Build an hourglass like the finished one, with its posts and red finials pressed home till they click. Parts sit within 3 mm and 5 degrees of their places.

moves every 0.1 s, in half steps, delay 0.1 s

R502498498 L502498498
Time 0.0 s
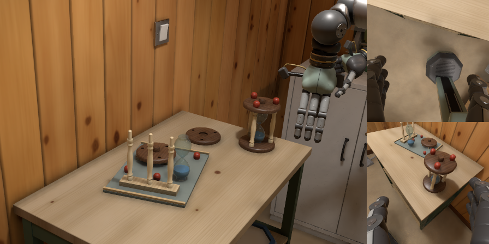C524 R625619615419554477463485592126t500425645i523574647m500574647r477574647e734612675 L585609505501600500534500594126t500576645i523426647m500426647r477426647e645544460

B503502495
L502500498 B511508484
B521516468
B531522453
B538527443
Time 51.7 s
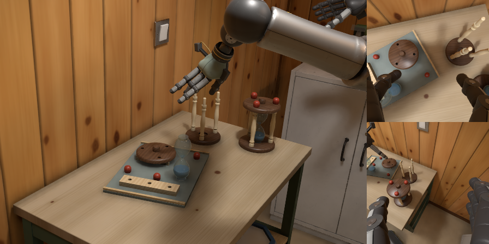C524 R621571643417554512504485599126t500425645i523574647m500574647r477574647e745564652 L517622576465589529571506570088t500556645i523401632m500451647r477397629e536547483

L479502399504484502500t500492500m500503500
L475506399502484502500t500499500i500497497m500508500
L473510403502484502500t500489500i500499499m500525497r500503502
L474518419502488500500t500501500i500496496m500501500r500500499
L477526439502492500500t500498499m500494500r500499499
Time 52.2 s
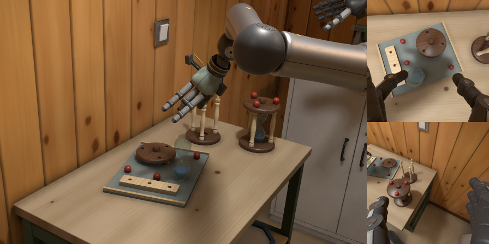C524 R621571643417554512504485599126t500425645i523574647m500574647r477574647e745564652 L510624551460588527561504579063t500548646i523402633m500467646r477400631e541557459

L484530463t500498499m500490501
L493528482t500499499i500495496m500494500
L500518494t500499500i500498498
L502510498i500497498
Li500496496
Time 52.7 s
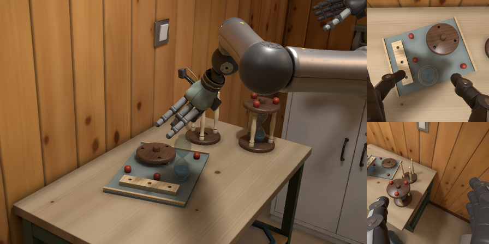C524 R621571643417554512504485599126t500425645i523574647m500574647r477574647e745564652 L508631545459587526559503580075t500548645i523402633m500455647r477397629e542562454

Li500496496m500499500
hold
hold
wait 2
L504498500e498490508
hold
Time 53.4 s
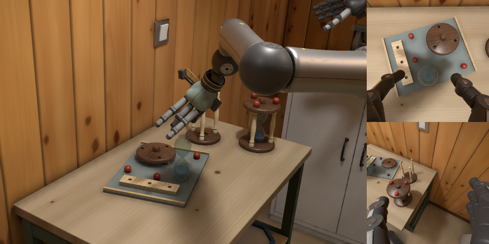C524 R621571643417554512504485599126t500425645i523574647m500574647r477574647e745564652 L508631545459587526559503580076t500548645i523398629m500454647r477397629e542561454

L502498500
hold
hold
L502514498t500499500m500502500
L502532496t500495500m500505500
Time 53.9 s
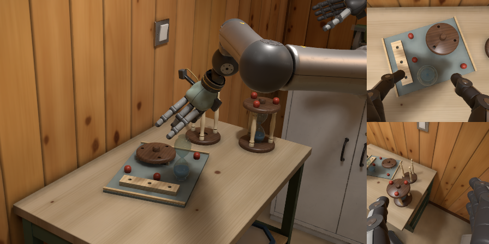C524 R621571643417554512504485599126t500425645i523574647m500574647r477574647e745564652 L508632546459587526559503580076t500548645i523398629m500454647r477397629e542561454

L502544496
L502546496t500496500m500505500
L502546498t500496500m500505500
L502542498t500496500m500505500
L502530498t500495500m500505500
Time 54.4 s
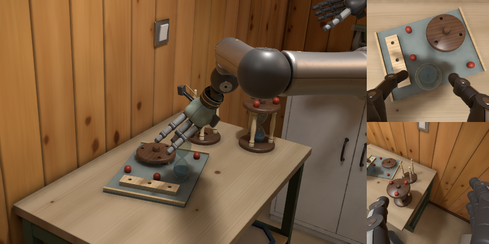C524 R621571643417554512504485599126t500425645i523574647m500574647r477574647e745564652 L508645545459588526559503580063t500542645i523398629m500462647r477397629e542565454

L502518498t500495500m500505500
Lt500495500m500505500
Lt500495500m500505500
Lt500495500m500505500
Lt500495500m500505500
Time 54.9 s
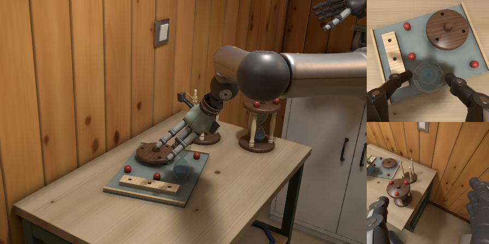C524 R621571643417554512504485599126t500425645i523574647m500574647r477574647e745564652 L508648545459587527559503580050t500536645i523398629m500468647r477397629e542565454

L502496500t500495500m500505500
L502490500t500495500m500505500
L502480500t500497499i500501501m500505499r500501501
L502470500t500493498i500503503m500513496r500504504
L502468498t500488497i500506505m500520494r500506505
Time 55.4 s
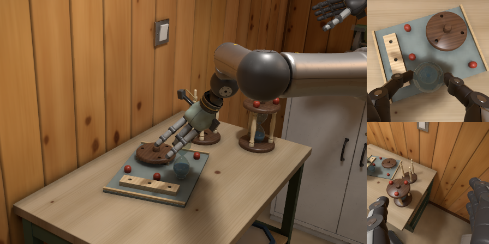C524 R621571643417554512504485599126t500425645i523574647m500574647r477574647e745564652 L508644545459587527559503580044t500533645i523398630m500471647r477398630e542565454

L502470498t500487497i500506505m500520494r500506505
L502480500t500486497i500506505m500520494r500506505
Li500506505r500506505
Li500507505r500506505
L502498498i500507505r500506504
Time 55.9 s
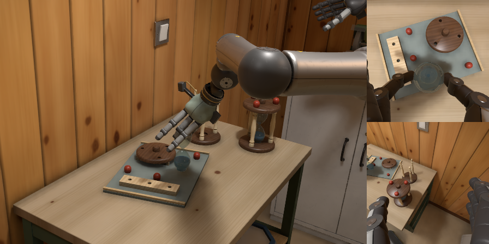C524 R621571643417554512504485599126t500425645i523574647m500574647r477574647e745564652 L508640545459587527559503580043t500533645i523407637m500472646r477407637e542564454

Li500507504r500504503
Li500507504r500503502
L504490506500502500500r500503502
L509474520500506500500i500506503r500501501
L514456539500514500500e490472531
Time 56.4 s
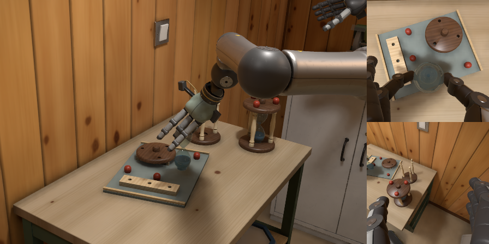C524 R621571643417554512504485599126t500425645i523574647m500574647r477574647e745564652 L508638547460588527561503579043t500533645i523416642m500472646r477412641e542563455

L517440555500522500500e490462535
L519432567500528500500i500504502
L520432575500534500500
L516436577500536500500
L514440579500536500500
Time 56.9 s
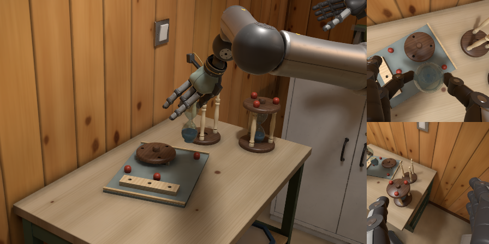C524 R621571643417554512504485599126t500425645i523574647m500574647r477574647e745564652 L513621566469588537580504559043t500533645i523421645m500472646r477412641e539553466

L512444577500536500500
L512448577500538500500
L510450578500538500500
L510450580500538500500
L512452583502536500500e502466572
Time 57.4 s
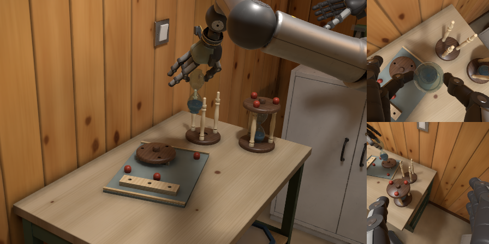C524 R621571643417554512504485599126t500425645i523574647m500574647r477574647e745564652 L516607588484588545596504527043t500532645i523422645m500472646r477413641e537545483

L515454587502536500500
L517456589500536500500
L523464593500534500500e521462597
L527478591502530500500e531452591
L528498577502522500500e530464579
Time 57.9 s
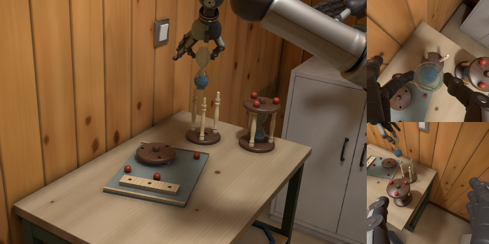C524 R621572643417554512504485599126t500425645i523574647m500574647r477574647e745564652 L522597614500588547600503495043t500532645i523422645m500472646r477413641e542534506

L525514553500514500500e519488557
L515524527e506506536
L505522510
L500514500
L502508496
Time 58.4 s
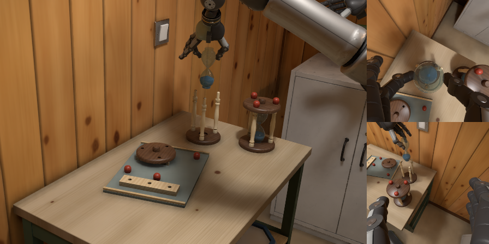C524 R621571643417554512504485599126t500425645i523574647m500574647r477574647e745564652 L525602622503588547599503489043t500532645i523422645m500472646r477413641e544533514

hold
hold
hold
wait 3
L500498496
L500498494
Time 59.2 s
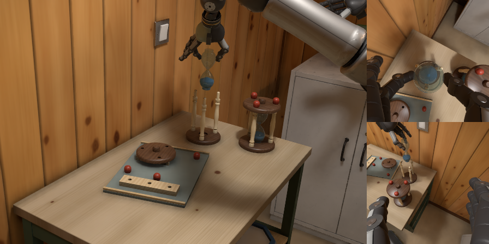C524 R621571643417554512504485599126t500425645i523574647m500574647r477574647e746564652 L526603622503588547599503489043t500532645i523422645m500472646r477413641e544534514

hold
hold
hold
L500516496
L500536496
L500554496502500500500
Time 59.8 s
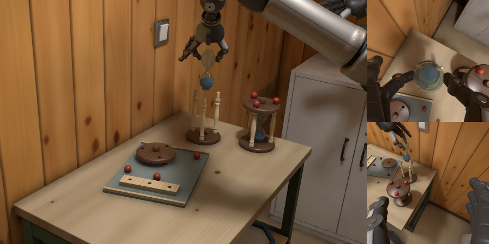C524 R622571643417554512504485599126t500425645i523574647m500574647r477574647e746564652 L525606622503588547599503489043t500532645i523422645m500472646r477413641e543536514

L502566496
L500572496
L502572496
L502574496502500502500
L502572496
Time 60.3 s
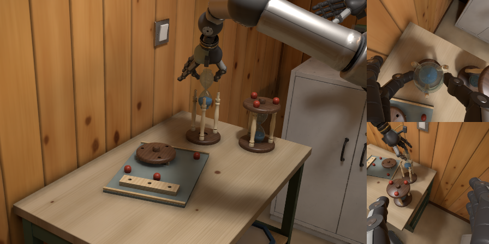C524 R621571643417554512504485599126t500425645i523574647m500574647r477574647e745564652 L525625622503588548599503488043t500532645i523422645m500472646r477413641e539545514

L500568496e493532512
L500558498e497524514
L502542498e499518512
L502528496e498516508
L502514498e500508508
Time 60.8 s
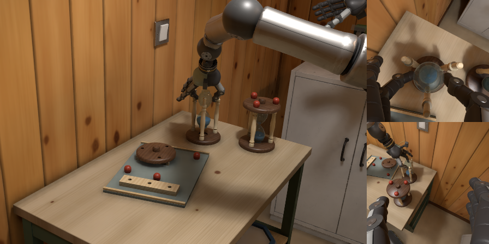C524 R621572643417554512504485599126t500425645i523574647m500574647r477574647e746564652 L525641622503587548599503489043t500532645i523422645m500472646r477413641e538551516

L500510496
hold
hold
hold
hold
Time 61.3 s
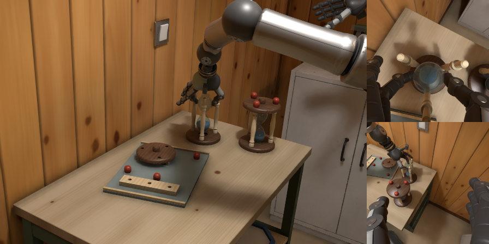C524 R621571643417554512504485599126t500425645i523574647m500574647r477574647e746564652 L525643622503587548599503489043t500532645i523422645m500472646r477413641e538552516

L504500498
L506504498
L506506498
L504508496
L502510496
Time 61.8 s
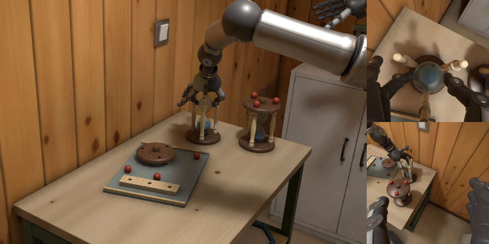C524 R621571643417554512504485599126t500425645i523574647m500574647r477574647e746564652 L526645622503587549599503489043t500532645i523422645m500472646r477413641e538553517

L500510498
L500508498
L502506496
L502502496
hold
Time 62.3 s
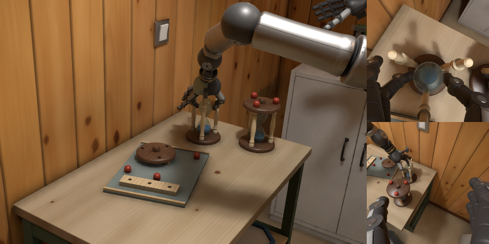C524 R621571643417554512504485599126t500425645i523574647m500574647r477574647e746564652 L526647622503587549599503489043t500532645i523422645m500472646r477413641e537554517

hold
hold
L500500498
L502502498
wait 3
Lt500493499m500510498
L500502498t500501500m500501500r500499500
Lm500499500
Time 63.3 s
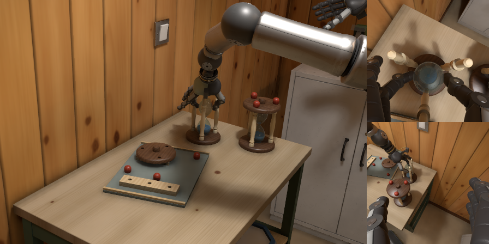C524 R621571643417554512504485599126t500425645i523574647m500574647r477574647e746564652 L526647622502587549599504489044t500533645i523422645m500471646r477412641e537554517

Lt500501500
Lt500501500m500499500
Lt500501500r500501501
Lt500506500i500498499m500495500r500499500
Lt500508500i500487493m500491500r500493495
Lt500507500i500485491m500492500
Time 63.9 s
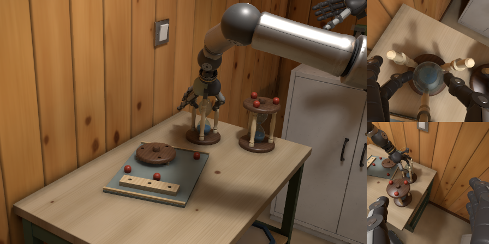C524 R621571643417554512504485599126t500425645i523574647m500574647r477574647e746564652 L526648622503587548599503489051t500536645i523421645m500468646r477412640e537554517

Lt500503500i500485491r500488491
Li500488491
Li500490492
Li500493494r500494495
hold
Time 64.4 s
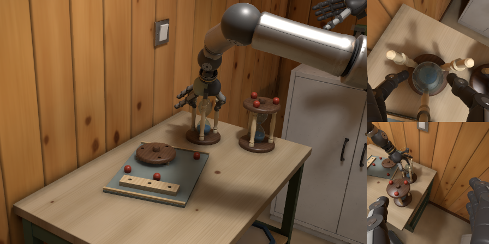C524 R621571643417554512504485599126t500425645i523574647m500574647r477574647e746564652 L526648622503587549599503489061t500540645i523401632m500461646r477401632e537554517

L502486498r500497497
L502466498
L502446498
L502432498r500497497
L500442496500498500500
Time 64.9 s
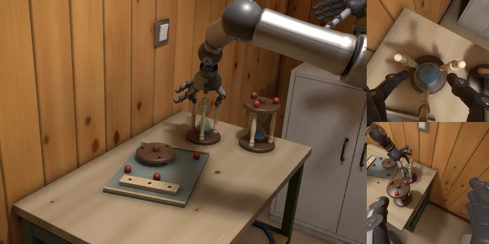C524 R621571643417554512504485599126t500425645i523574647m500574647r477574647e746564652 L526639622503587549599503489062t500540645i523398630m500461646r477400632e538549515

L500460498500494498500
L500478498500486498500
L500486500500478496500
L502488498500472494500
L504488498498466494500
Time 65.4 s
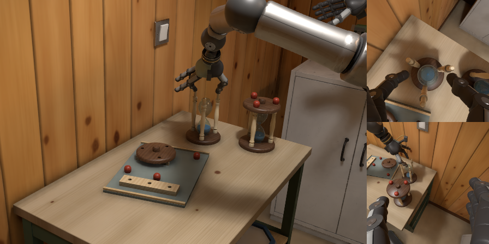C524 R621571643417554512504485599126t500425645i523574647m500574647r477574647e746564652 L526631622498587548600501502062t500540645i523398630m500461646r477400631e539546514

L502488498498464496500
L502490498500464496500
L502490498500464494500
L504490500500464494500
L502490500498464494500e511490523
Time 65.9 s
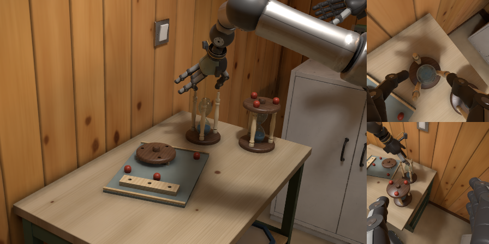C524 R621571643417554512504485599126t500425645i523574647m500574647r477574647e746564652 L526628622487588545593496535062t500540645i523398630m500461646r477400631e540545517

L502490498498466494500e511490525
L502488498498466494500e511494525
L502490498500464494500e511496527
L500490500500466494500
L500490500498472496500
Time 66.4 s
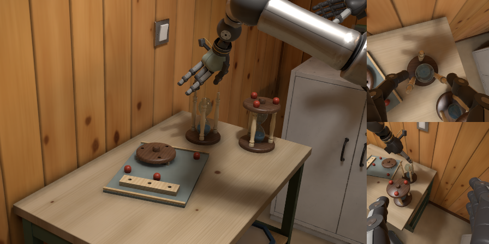C524 R621571643417554512504485599126t500425645i523574647m500574647r477574647e746564652 L526626622478590537576492565062t500540645i523398630m500461646r477400631e543543523

L500492500498478496500
L500494498500484498500
L500494498500490500500
L498494500500496500500
L498494500
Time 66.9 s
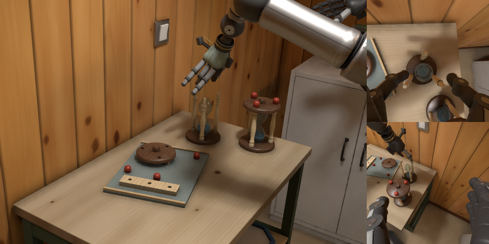C524 R621571643417554512504485599126t500425645i523574647m500574647r477574647e746564652 L526625622474591532564491576062t500540645i523398630m500461646r477400631e545542527

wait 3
Lt500501500
Lt500506502m500495502
Lt500513503m500483503
Lt500527502m500472501
Lt500531499m500471499
